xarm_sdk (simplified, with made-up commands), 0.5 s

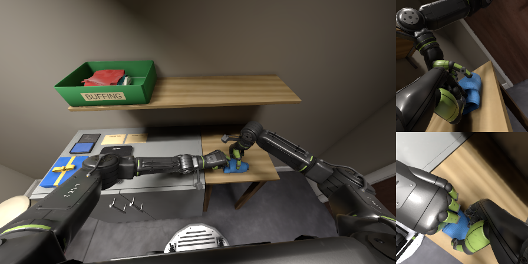R 409 -217 844, -53 0 -85, 85 9 -53, 30, tips 15 16 124, 15 78 125, 7 43 74, -10 41 66, -21 39 60. L 406 -177 835, 13 -60 -79, -14 78 -61, 0, tips 21 -44 81, 17 -48 125, 6 -43 74, -10 -40 66, -22 -39 60. Base. Camera 102 -8 1441, 66 -5 -75, -8 -100 0
right.set_servo_cartesian([408.8, -216.8, 843.7, -148.3, -2.7, 94.7])
right.set_gripper_position(267)
right.move_thumb(14.8, 15.6, 124.4)
right.move_index(15.2, 78.4, 125.3)
right.move_middle(6.6, 43.2, 74.3)
right.move_ring(-9.9, 40.5, 65.8)
right.move_little(-21.2, 39.2, 59.8)
left.set_servo_cartesian([405.9, -177.4, 834.8, -142.1, 0.7, -169.1])
left.set_gripper_position(0)
left.move_thumb(21.2, -44.5, 80.6)
left.move_index(17.2, -47.9, 124.6)
left.move_middle(5.9, -43.4, 74.1)
left.move_ring(-10.2, -40.0, 65.9)
left.move_little(-22.0, -38.6, 59.9)
base.move(0.0, 0.0, 0.0)

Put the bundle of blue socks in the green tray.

right.set_servo_cartesian([414.2, -218.1, 844.8, -159.6, -3.2, 95.4])
right.set_gripper_position(348)
right.move_thumb(14.7, 8.6, 124.4)
right.move_index(15.1, 84.9, 125.3)
right.move_middle(6.6, 43.2, 74.4)
right.move_ring(-10.0, 40.6, 66.0)
right.move_little(-21.0, 39.0, 59.9)
left.set_servo_cartesian([405.8, -177.5, 834.8, -142.1, 0.7, -169.1])
left.move_thumb(20.9, -44.6, 80.4)
left.move_index(17.5, -47.1, 124.2)
left.move_middle(5.9, -43.3, 74.0)
left.move_ring(-10.3, -40.0, 65.7)
left.move_little(-21.9, -38.6, 59.8)
base.move(0.0, 0.1, 0.0)
